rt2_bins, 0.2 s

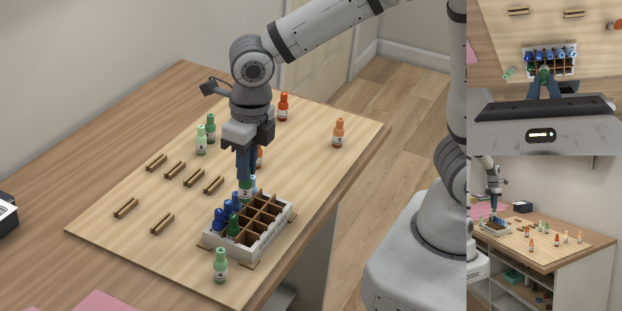R 397 246 168, 0 -1 -100, 5 -100 1, 16. Camera -103 1093 894, 43 -69 -58, -84 -55 3

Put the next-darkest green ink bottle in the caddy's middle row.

0 128 134 110 128 128 128 255
